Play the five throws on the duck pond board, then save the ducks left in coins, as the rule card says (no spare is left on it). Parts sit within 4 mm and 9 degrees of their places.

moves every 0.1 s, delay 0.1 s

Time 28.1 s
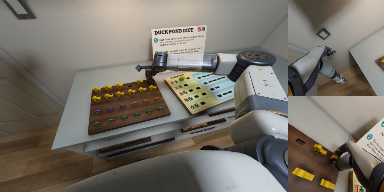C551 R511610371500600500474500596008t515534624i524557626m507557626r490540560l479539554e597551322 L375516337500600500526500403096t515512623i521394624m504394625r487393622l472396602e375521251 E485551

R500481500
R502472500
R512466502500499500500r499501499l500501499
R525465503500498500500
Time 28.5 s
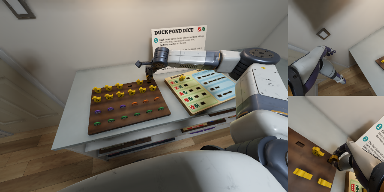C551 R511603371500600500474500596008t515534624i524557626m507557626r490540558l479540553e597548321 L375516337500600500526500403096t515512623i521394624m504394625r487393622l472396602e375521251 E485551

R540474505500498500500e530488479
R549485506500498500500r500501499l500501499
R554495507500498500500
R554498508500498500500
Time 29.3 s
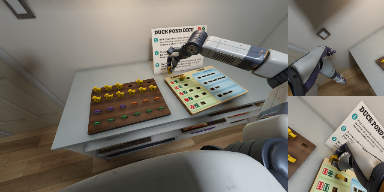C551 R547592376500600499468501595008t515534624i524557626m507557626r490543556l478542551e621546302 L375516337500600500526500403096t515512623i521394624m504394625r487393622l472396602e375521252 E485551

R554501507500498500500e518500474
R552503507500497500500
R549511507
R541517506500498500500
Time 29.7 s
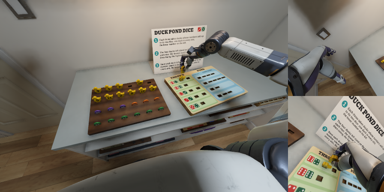C551 R569593379500600500465500594008t515534624i524557626m507557626r490543556l478542551e629548292 L375516337500600500526500403096t515512623i521394624m504394625r487393622l472396602e375521252 E485551

R526523503
R512524501
R504518501
R501510501
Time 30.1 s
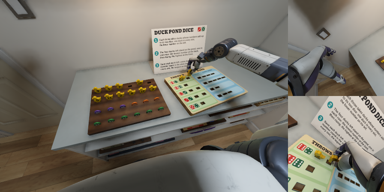C551 R581601381500600499463501593008t515534624i524557626m507557626r490543556l478542551e631550287 L375516337500600500526500403096t515512623i521394624m504394625r487393622l472396602e375521251 E485551

hold
hold
hold
R499501500
R499504500500501500500
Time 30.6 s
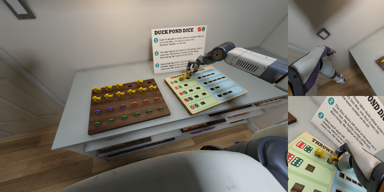C551 R581603381500600500463500593008t515534624i524557626m507557626r490543556l478542551e631550287 L375516337500600500526500403096t515512623i521394624m504394625r487393622l472396602e375521252 E485551

R500506500
R500506500500501500500
R500506501
R500506500
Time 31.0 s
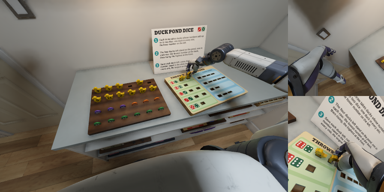C551 R581605381500600500464500593008t515534624i524557626m507557626r490543556l478542551e631551287 L375516337500600500526500403096t515512623i521394624m504394625r487393622l472396602e375521251 E485551

R500506500
R500506500
R500506500
R500505500
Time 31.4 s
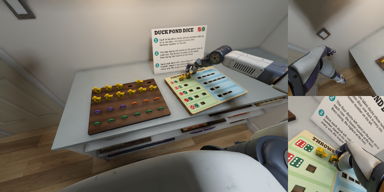C551 R581608381500600500465500594008t515534624i524557626m507557626r490543556l478542551e631551288 L375516337500600500526500403096t515512623i521394624m504394625r487393622l472396602e375521251 E485551

R500503500
hold
hold
Rt501506498i499497499m500497498
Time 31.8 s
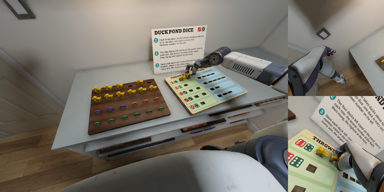C551 R581609381500600500465500594008t515534624i524557626m507557626r490543556l478542551e631551288 L375516337500600500526500403096t515512623i521394624m504394625r487393622l472396602e375521252 E485551

R500500500t500501500i500499500m500499500
R500499500t500498500i500502500m500502500
R500497500t500496500i500504500m500504500
R500492500t500493500i501510500m500510500r500499501l500499501
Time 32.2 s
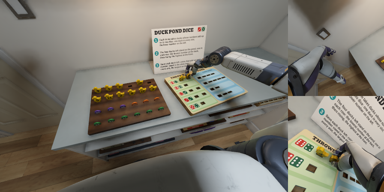C551 R581609381500600499465500594011t515532625i524558626m507558626r490543556l478542551e631551288 L375516337500600500526500403096t515512623i521394624m504394625r487393622l472396602e375521251 E485551

R500486500t500488500i500514500m500515500r500499502l500500503
R496477499t500492500m500512500r500498506l500499504
R490471496m499506500r500499504l501497504
R474475490500501500500r500498507l501498505
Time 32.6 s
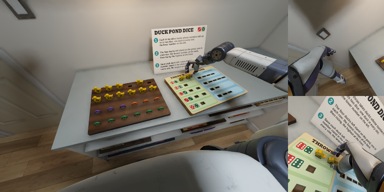C551 R580602381500600500465500594035t515522625i524571626m507572626r490542559l478541554e631551287 L375516337500600500526500403096t515512623i521394624m504394625r487393622l472396602e375521251 E485551

R458484483r500499505l500500503
R447492480500501500500l500500503e492495512
R445497479500501500500r500500502e490495517
R446500479500502500500e487495520
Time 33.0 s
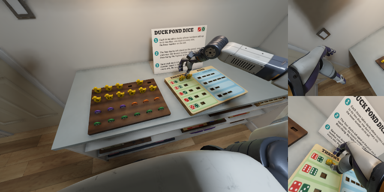C551 R563596374500600500466500594036t515522625i524572626m506572626r490540565l478540558e630549290 L375516337500600500526500403096t515512623i521394624m504394625r487393622l472396602e375521252 E485551

R447501479l501500501e483496524
R447500479500501500500
R446500479500501500500
R446500479500502500500
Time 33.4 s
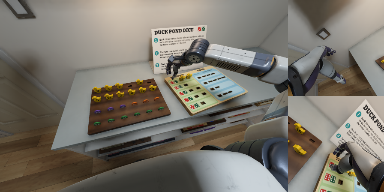C551 R542596365500600500468500595036t515522625i524572626m506572626r490540566l479539560e623547299 L375516337500600500526500403096t515512623i521394624m504394625r487393622l472396602e375521252 E485551

R446500479
R446500479500501500500e464495533
R447501479499501500500e461492532
R450501480499502500500
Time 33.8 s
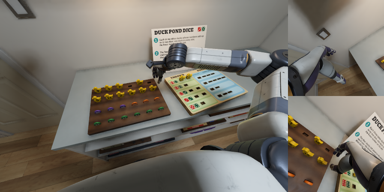C551 R520596356500600500470500595036t515522625i524572626m506572626r490540566l479539560e611546312 L375516337500600500526500403096t515512623i521394624m504394625r487393622l472396602e375521252 E485551

R453503482
R461506485500501500500
R473509489500501500500
R485509494500502501500
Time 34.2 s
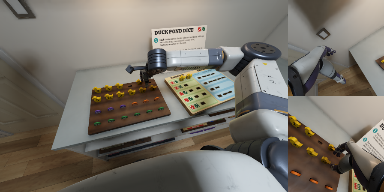C551 R502598349501600500472501596036t515522625i524572626m506572626r490540566l479539560e595545323 L375516337500600500526500403096t515512623i521394624m504394625r487393622l472396602e375521251 E485551

R494506498
R499503499500501500500
hold
hold
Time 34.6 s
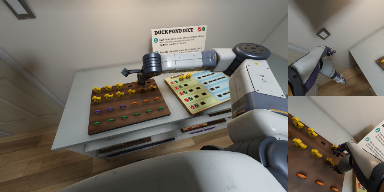C551 R500600348500600500474500597036t515522625i524572626m506572626r490540566l479539560e590547325 L375516337500600500526500403096t515512623i521394624m504394625r487393622l472396602e375521251 E485551

hold
R500509500t500506500i500494500m500494500
R500519500e499506501
R501524500i500494500m500494500
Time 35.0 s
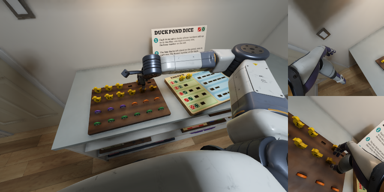C551 R500602348500600500474500597030t515524625i524570626m506569626r490540566l479539560e590547325 L375516337500600500526500403096t515512623i521394624m504394625r487393622l472396602e375521252 E485551

R500521500t500505500i500494500m500494500
R500516500t500505500i500494500m500494500
R500509500i500494500m500494500
R500504500t500505500i499493500m500494500
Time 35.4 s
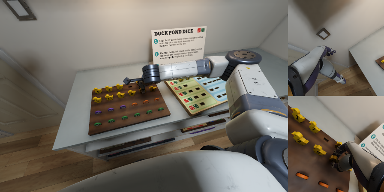C551 R500611348500600500474500597017t515530625i524562626m506562626r490540566l479539560e590552325 L375518337500600500526500403096t515512623i521394624m504394625r487393622l472396602e375522251 E485551

Rt500505500i499493500m500494500
Rt500505500i500493500m500494500
Rt500502499i500497499m500498499
Rt500507498i499497498m500497498r500500499l500500499
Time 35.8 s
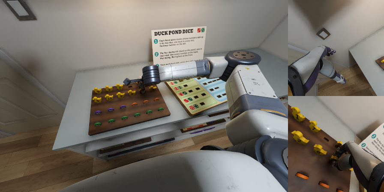C551 R500612348500600500474500597009t515532625i524556627m506557627r490540566l479539560e589553325 L375518337500600500526500403096t515512623i521394624m504394625r487393622l472396602e375522251 E485551

Rt501511496i499496498m500496497r500500497l500500497
hold
Rt501511497i499495498m500495498r500500497
Ri499494498r500500497l501501498
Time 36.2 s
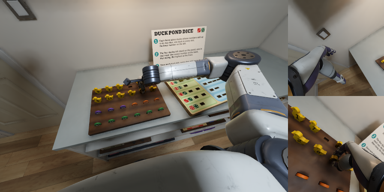C551 R500612348500600500474500597008t515534624i524557626m506557626r490540563l479539557e589553325 L375518337500600500526500403096t515512623i521394624m504394625r487393622l472396602e375522251 E485551

Rt501509498l501501498
Rr500500497l501501498
Rt501510497r500500497l500500498
R500496500
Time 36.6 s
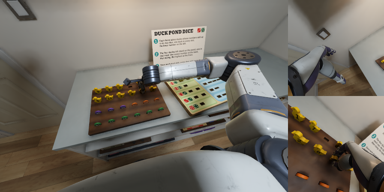C551 R500612348500600500474500597008t515534625i524556626m506557626r490540560l479540555e589553325 L375518337500600500526500403096t515512623i521394624m504394625r487393622l472396602e375522251 E485551

R500490500r500501497l500500498
R500480500
R503471501
R514465503500499500500r499501499l500501499
